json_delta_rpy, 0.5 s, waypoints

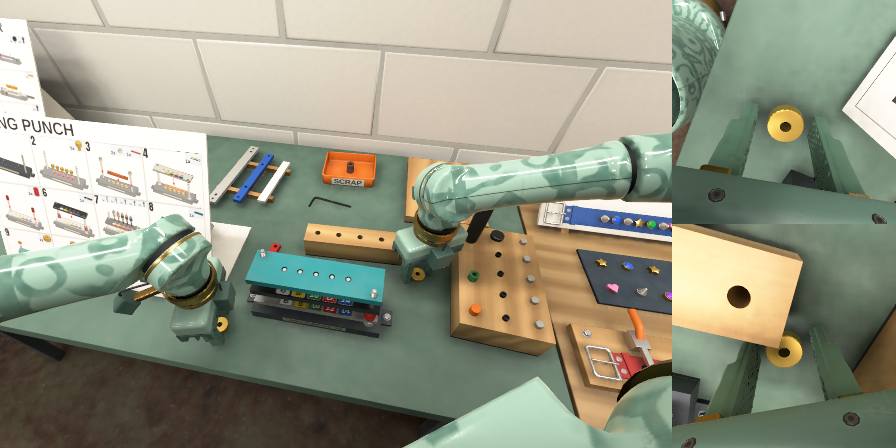R 376 -297 16, 0 1 -100, -4 -100 -1, 42. L 414 69 17, 1 0 -100, 95 -30 1, 42. Base. Head -22 49. Camera 134 -30 526, 61 -25 -75, -38 -93 0

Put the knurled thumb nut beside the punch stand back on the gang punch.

{"right": {"position": {"x": 0.1, "y": 0.0, "z": 0.7}, "rotation": {"roll": 0.0, "pitch": 0.1, "yaw": 0.0}, "grip": 0.00}, "left": {"position": {"x": 0.7, "y": 0.0, "z": -0.4}, "grip": 0.00}, "head": {"pan": -0.2, "tilt": 0.0}}
